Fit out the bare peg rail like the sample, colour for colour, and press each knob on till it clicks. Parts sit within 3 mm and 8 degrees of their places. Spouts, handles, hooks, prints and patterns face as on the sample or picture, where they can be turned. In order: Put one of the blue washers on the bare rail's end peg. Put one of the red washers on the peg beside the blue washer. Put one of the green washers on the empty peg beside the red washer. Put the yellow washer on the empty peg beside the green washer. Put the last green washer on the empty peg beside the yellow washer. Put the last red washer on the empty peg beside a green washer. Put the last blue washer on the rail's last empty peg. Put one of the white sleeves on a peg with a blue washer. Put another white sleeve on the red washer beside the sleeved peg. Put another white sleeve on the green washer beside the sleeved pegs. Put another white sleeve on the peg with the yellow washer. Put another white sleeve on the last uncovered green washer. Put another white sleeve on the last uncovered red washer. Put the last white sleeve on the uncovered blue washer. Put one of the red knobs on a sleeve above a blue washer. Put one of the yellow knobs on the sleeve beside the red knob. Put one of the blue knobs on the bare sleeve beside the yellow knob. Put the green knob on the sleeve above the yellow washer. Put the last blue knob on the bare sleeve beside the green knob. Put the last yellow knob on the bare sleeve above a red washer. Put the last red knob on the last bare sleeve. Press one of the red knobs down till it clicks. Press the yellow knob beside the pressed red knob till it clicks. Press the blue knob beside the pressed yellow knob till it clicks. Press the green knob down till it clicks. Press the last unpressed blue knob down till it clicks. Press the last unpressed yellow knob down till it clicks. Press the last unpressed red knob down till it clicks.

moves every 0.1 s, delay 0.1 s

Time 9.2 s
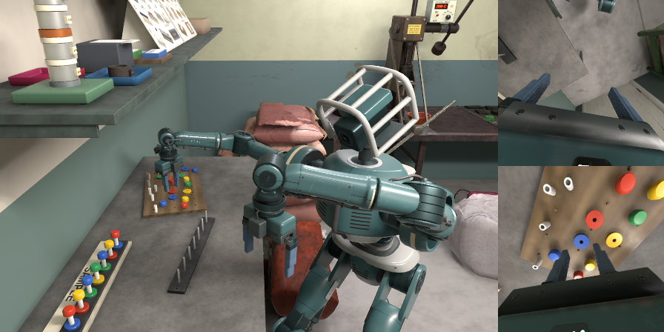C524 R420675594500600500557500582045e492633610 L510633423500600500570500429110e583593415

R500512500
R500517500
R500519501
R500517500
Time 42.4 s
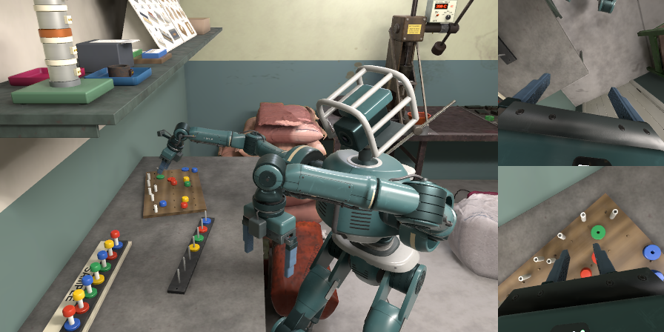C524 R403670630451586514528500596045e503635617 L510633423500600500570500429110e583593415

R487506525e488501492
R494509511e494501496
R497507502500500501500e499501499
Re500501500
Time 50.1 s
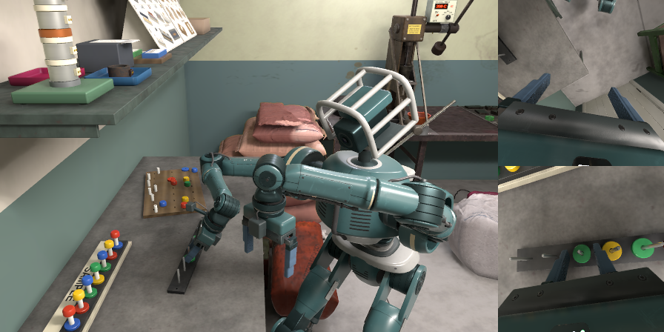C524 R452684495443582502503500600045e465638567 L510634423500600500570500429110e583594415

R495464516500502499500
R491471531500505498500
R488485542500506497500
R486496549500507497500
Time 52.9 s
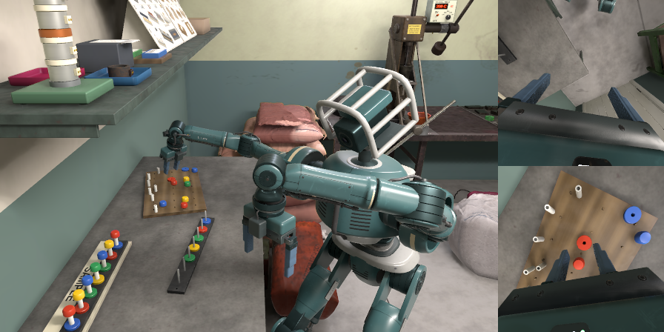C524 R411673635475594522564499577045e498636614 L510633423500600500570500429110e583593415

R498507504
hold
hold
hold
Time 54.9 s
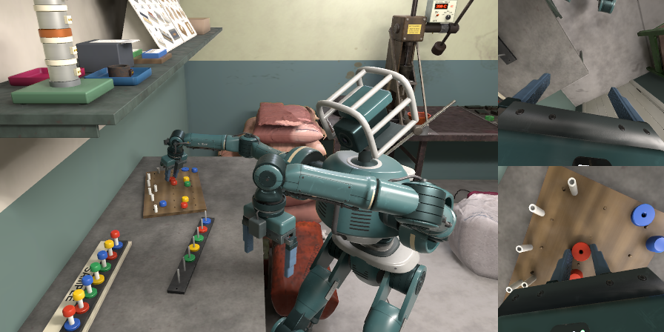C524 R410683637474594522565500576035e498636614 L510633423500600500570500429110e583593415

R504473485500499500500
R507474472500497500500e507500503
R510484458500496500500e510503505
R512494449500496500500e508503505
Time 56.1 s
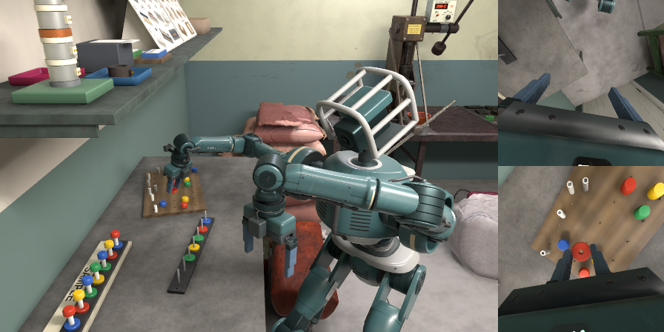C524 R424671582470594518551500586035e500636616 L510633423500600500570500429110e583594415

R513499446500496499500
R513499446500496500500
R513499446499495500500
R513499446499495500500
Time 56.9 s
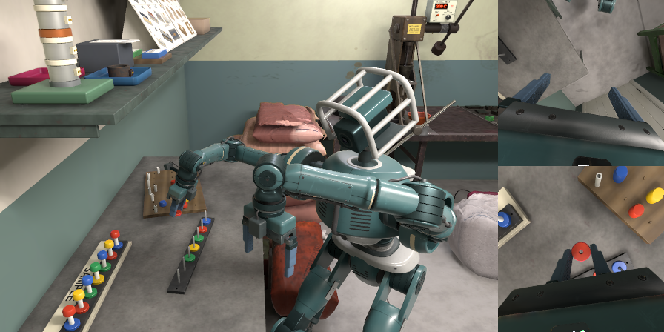C524 R436670535468594514539500592035e480635598 L510633423500600500570500429110e583594415

R513498446500495500500e476494460
R513498446499496500500e478495457
R513498447499496500500
R513498447500495500500
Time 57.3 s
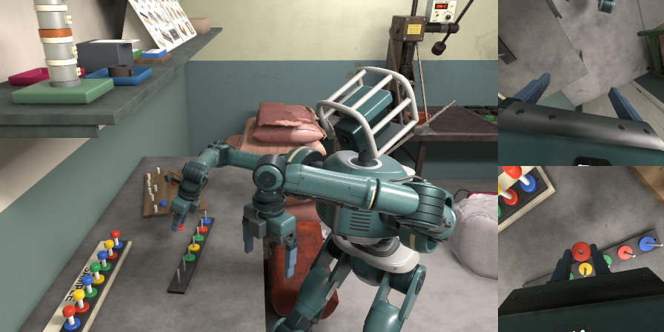C524 R442669512467594511533500594035e470632581 L510634423500600500570500429110e583594415

R513499446500495500500
R513499448499495500500
R512499452499495500500e494492457
R509502462e498487467
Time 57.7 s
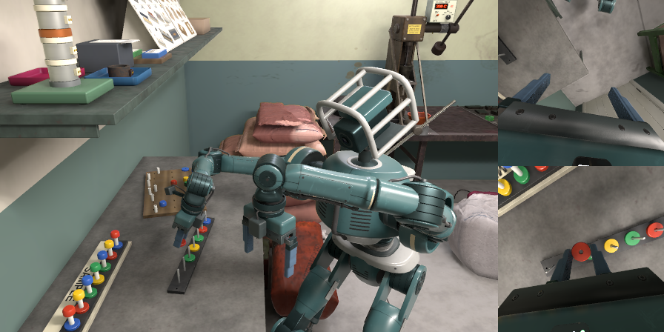C524 R447669490467594509526500597035e464631561 L510633423500600500570500429110e583593415

R505508479500498501500
R502509492
R500504498
hold
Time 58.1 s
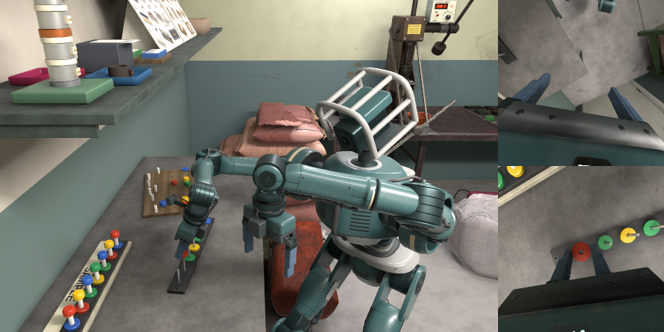C524 R450671481466594508523500597035e463628551 L510633423500600500570500429110e583594415

hold
hold
R502504501499500499500
R503507502
R503508502
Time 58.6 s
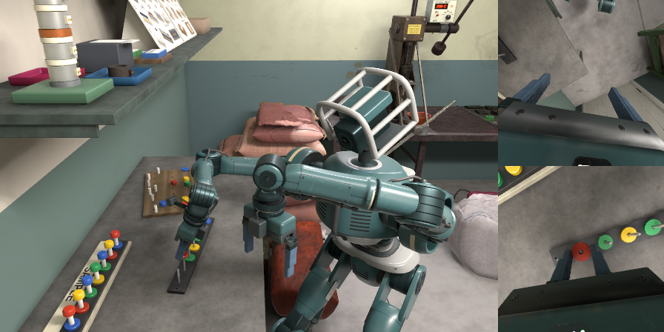C524 R450672481467594508523500597035e463629551 L510633423500600500570500429110e583594415

R502509501
R501513500
R500518500
R500522500
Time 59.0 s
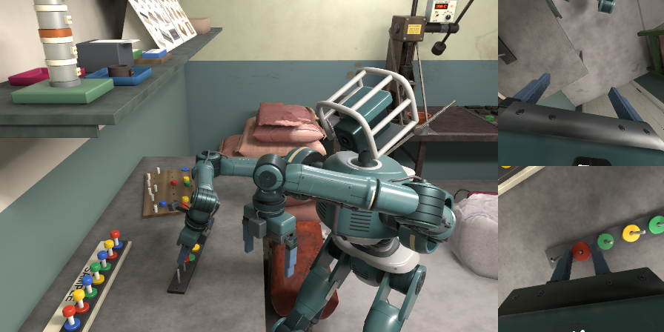C524 R451677482467594508524500597035e463631552 L510633423500600500570500429110e583594415

R500521500
R500517500
R499511500
R500506500
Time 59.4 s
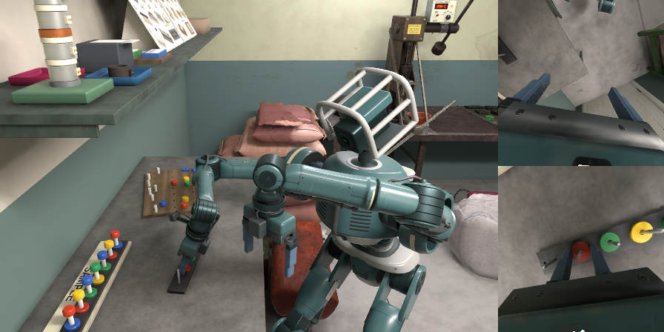C524 R451685482467594508524500597035e463634552 L510633423500600500570500429110e583594415

hold
hold
R500500500
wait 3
R500502500500500500510
hold
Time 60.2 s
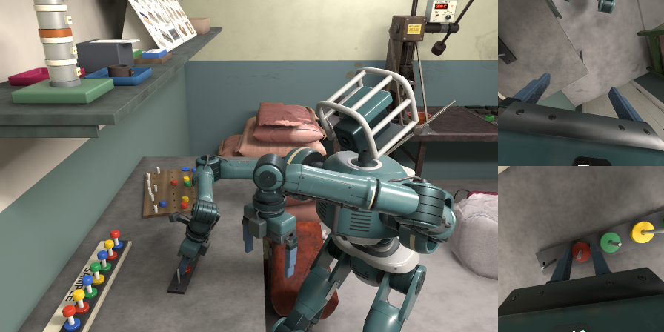C524 R451686482467594508524500597035e463635552 L510633423500600500570500429110e583594415

R500497499
R500487499
R500473500
R500464504
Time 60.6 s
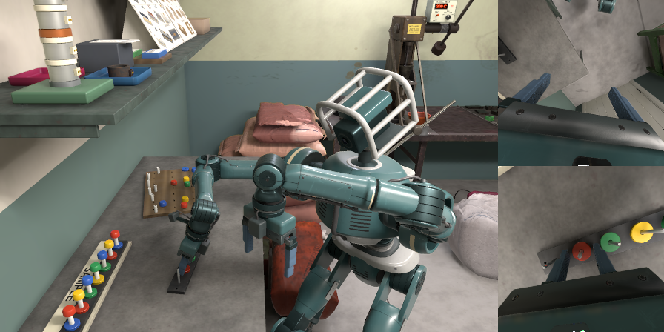C524 R451684482467594508524500597045e463634552 L510633423500600500570500429110e583594415

R497464515
R495471530501501500500
R493484543501502501500
R492496551
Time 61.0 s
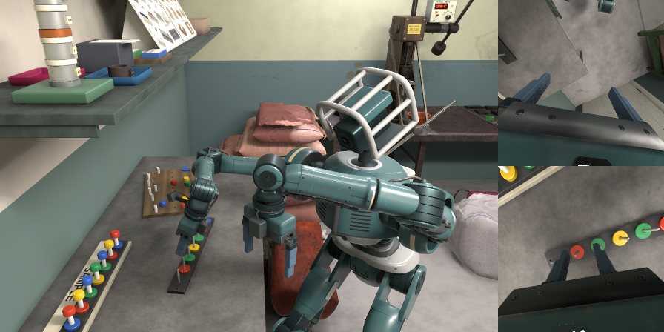C524 R449669488467594508524500597045e464629558 L510633423500600500570500429110e583594415

R491501555501501501500
R491501555501501501500
R491501554501502501500
R491502555501502501500
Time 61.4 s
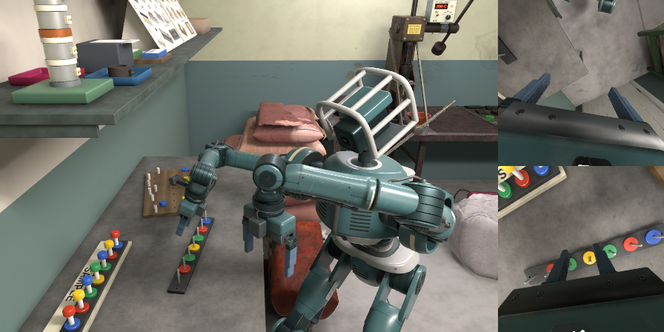C524 R446668511465593509525500597045e469631579 L510633423500600500570500429110e583594415

R492502555501502502500
R492502555
R491501555501501501500
R491501554501501501500
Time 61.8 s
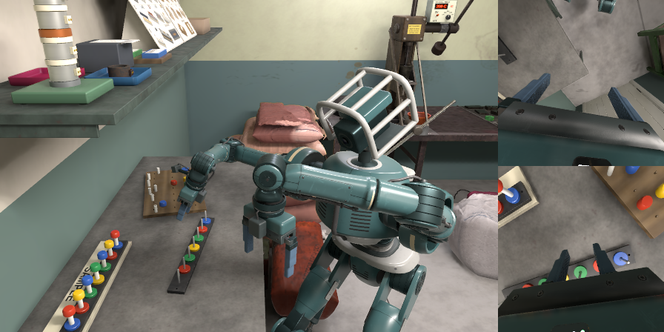C524 R442669535463592511528500596045e481635599 L510633423500600500570500429110e583594415

R492502555500502501500e536509532 Le499500500
R492502555500502501500e537511528
R492502554501502501500
R492501554501501502500
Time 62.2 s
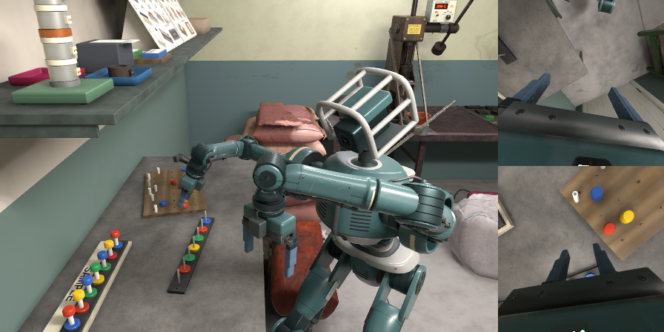C524 R438670558462592511530501595045e497638614 L510633423500600500570500429110e583594415

R492501554501501502500
R492501555501502501500e529507513
R491501554501502501500e524508509
R491502554
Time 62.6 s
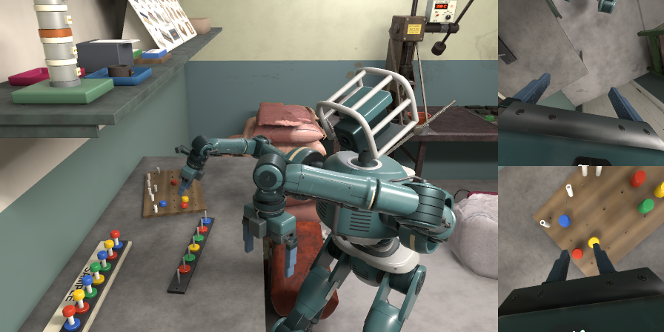C524 R434670581460591513532500595045e511641621 L511633423500600500570500429110e583594415

R492502555501501501500
R492502554501502502500
R492501554e512505503
R492501554501501501500e509504502
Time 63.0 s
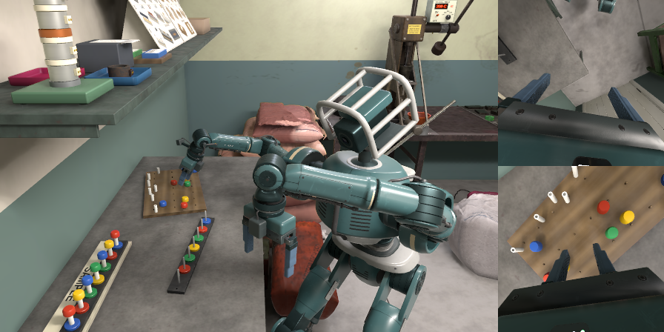C524 R430671605458590515534500594045e520642624 L510633423500600500570500429110e583594415

R492501554501501502500e505503501
R492501554501502502500e501502500
R492502554
R491502553501501501500
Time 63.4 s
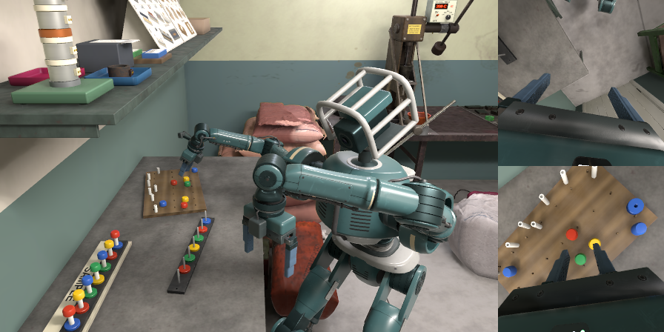C524 R427671626457589516535500594045e522644624 L510633423500600500570500429110e583594415

R491502553501501502500
R491501552e483497496
R492501549501502501500e479497494
R493503543501502501500e479496493
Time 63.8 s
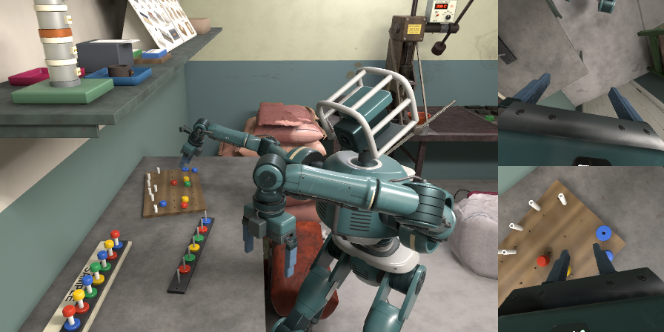C524 R423672652455588517537500593045e517642623 L510634423500600500570500429110e583594415

R495506527
R497509513
R497506503
R499502500
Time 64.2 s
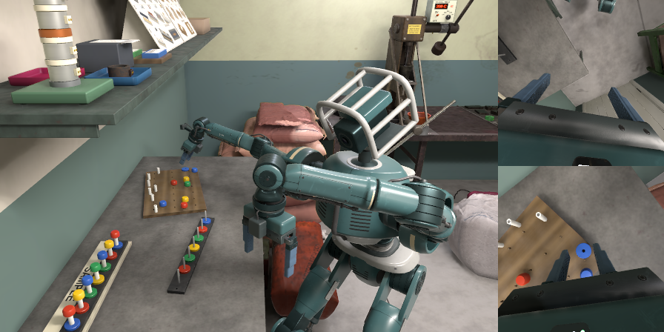C524 R421675665455587519538500592045e511641621 L510633423500600500570500429110e583594415

hold
hold
R499504500500500501500
R499508501
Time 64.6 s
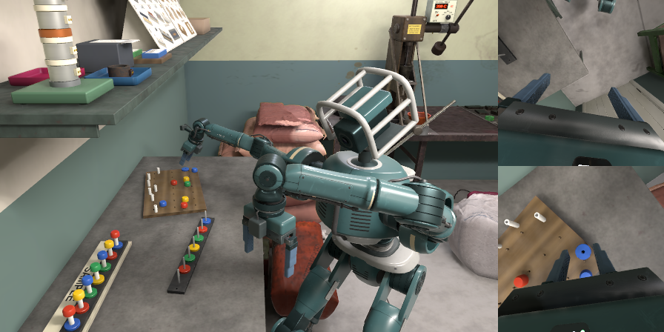C524 R421675665455587519539500592045e511642621 L510633423500600500570500429110e583594415

R499514501500500501500
R499517501
R499514500
R500509500
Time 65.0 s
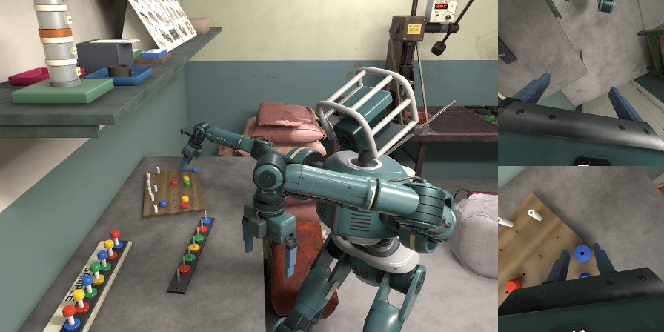C524 R420681666453586519539500592045e512644621 L510633423500600500570500429110e583594415

R500505500
hold
hold
R500499499500500500484
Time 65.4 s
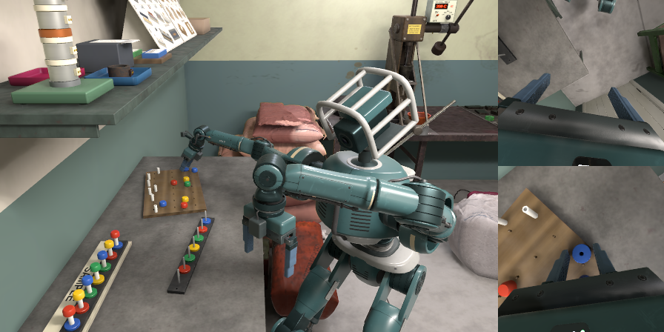C524 R420683666453586519539500592045e512644621 L510633423500600500570500429110e583594415

hold
R500500500
hold
R500499500
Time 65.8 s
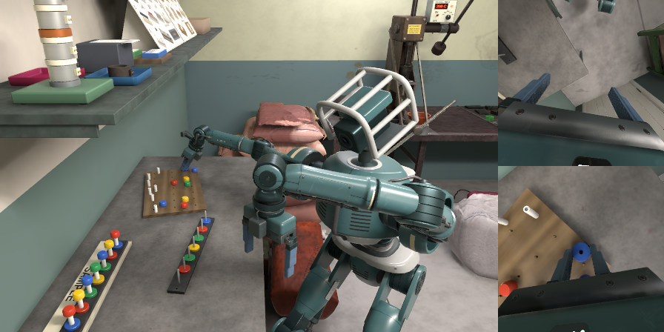C524 R420683665453586519539500592033e512644621 L510633423500600500570500429110e583594415

R500494500
R500487497
R502480485500499500500e506499503
R504478472
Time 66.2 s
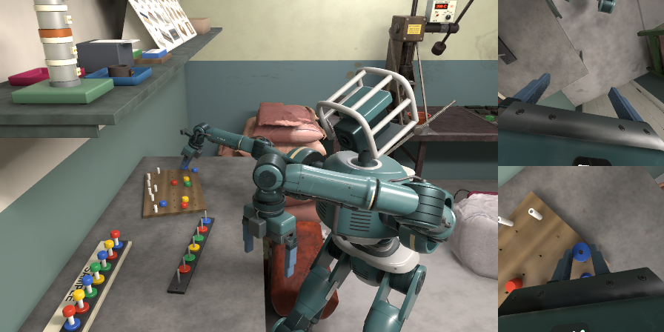C524 R420679664453586519538500592033e512643621 L510633423500600500570500429110e583594415

R506484459501499500500
R507493450500498500500
R507498446499498500500e517505504
R507499445499497500500e513504503
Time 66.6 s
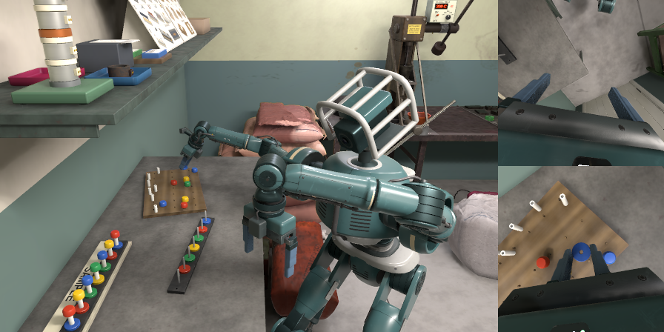C524 R423673646453586519536500593033e520644624 L510633423500600500570500429110e583594415

R507499444e509502502
R508499445500498500500e505501501
R507498445500498500500e498501499
R507499445499498499500
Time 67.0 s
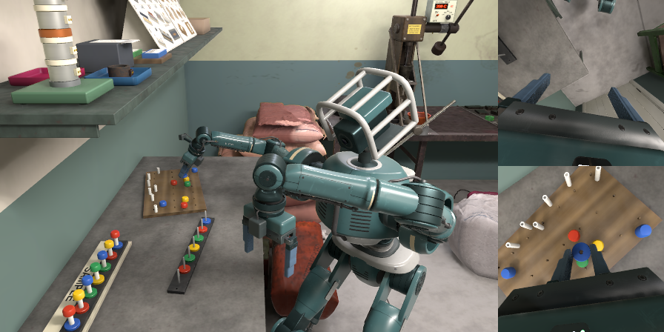C524 R427673622452586517533500594033e524645625 L510633423500600500570500429110e583594415

R507499444499497500500
R507499445500497500500
R507498445500498500500e483497496
R506498445499498500500e479499494
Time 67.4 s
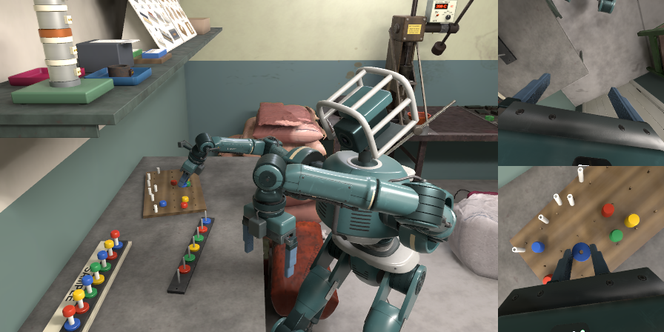C524 R430672598452586516530500595033e521644624 L510633423500600500570500429110e583594415

R507498445499498500500e474497491
R507498445500498500500e473494491
R507498444500497500500e468493487
R507498444
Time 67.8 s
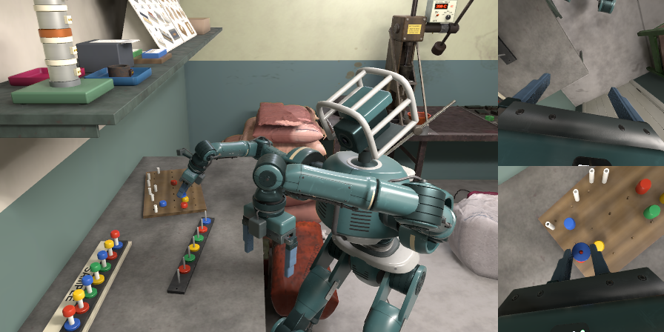C524 R433672577451586514528500596033e511642621 L510633423500600500570500429110e583594415

R507498445500498500500
R507498445500498500500
R507498445500497500500
R507498445
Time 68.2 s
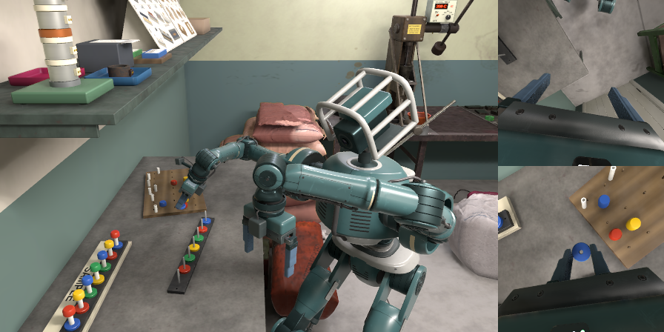C524 R437671550451586513524500597033e495638612 L510633423500600500570500429110e583594415

R508498444499498500500
R508498444499498500500
R507498445500497500500e468489456
R507498444500497500500e471486454
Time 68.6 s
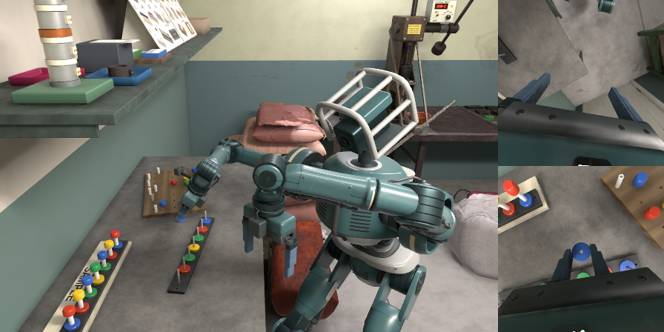C524 R440670526451586511521500598033e479635596 L510633423500600500570500429110e583594415

R507498445e475488452
R508498445499498500500e479492450
R508498445500497500500
R508498445500497500500
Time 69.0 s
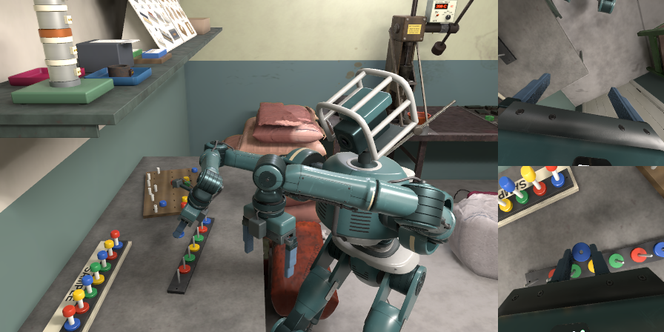C524 R444669503451586509518500598033e468630575 L510633423500600500570500429110e583594415

R507498445
R507498445499498500500
R507499448499497500500
R507500456
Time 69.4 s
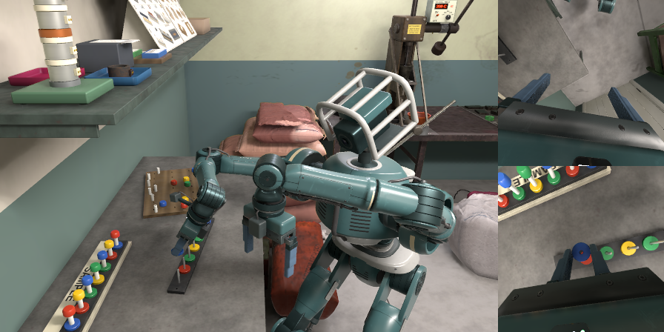C524 R447668479451587508515500599033e463628551 L510633423500600500570500429110e583594415

R504505471
R502509486500499501500
R500507496
hold
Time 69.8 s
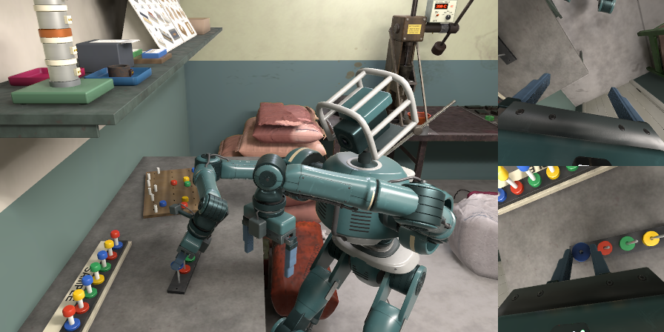C524 R449671468450586507513500599033e464628538 L510633423500600500570500429110e583594415

R500500500
hold
R500501500
R500503500
R500505501500500499500
R500507501
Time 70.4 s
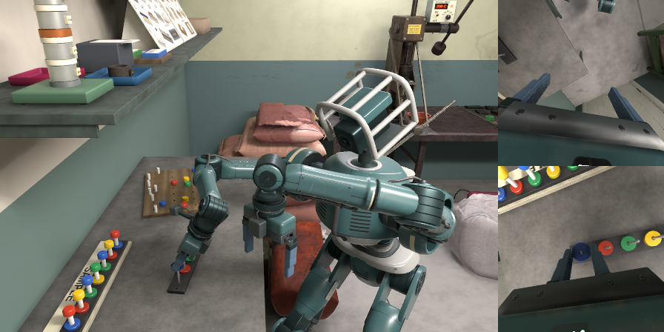C524 R449671468450586507513500599033e464628538 L510633423500600500570500429110e583594415

R501508500
R501509500
R500511500
R499514500
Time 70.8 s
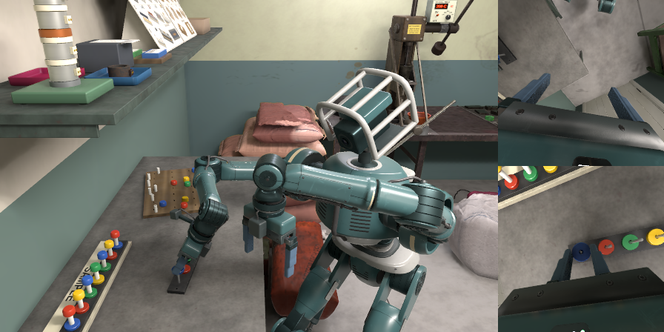C524 R449675468451587507513500599033e464630538 L510633423500600500570500429110e583594415

R499518500
R500519500
R500518500
R500514500
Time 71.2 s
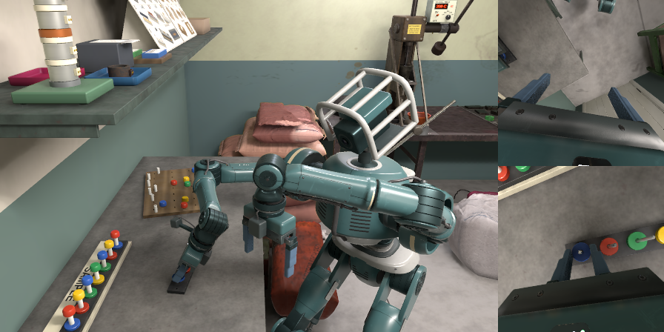C524 R449682468451587507513500599033e464633538 L510633423500600500570500429110e583594415

R500508500
R500505500
hold
hold
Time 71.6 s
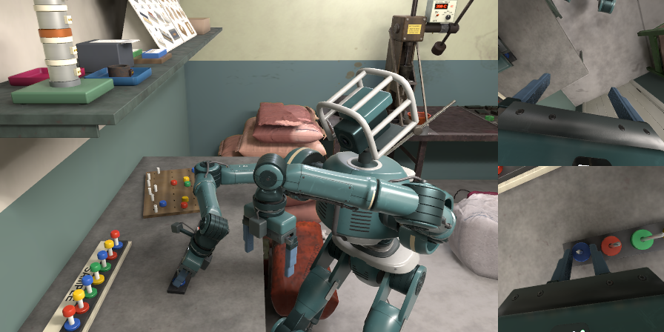C524 R449685468450586507513500599033e464635538 L511633423500600500570500429110e583594415

R500507500500500499512
R499507500
R499502500
R499490501e500493501
R499475501e500487503
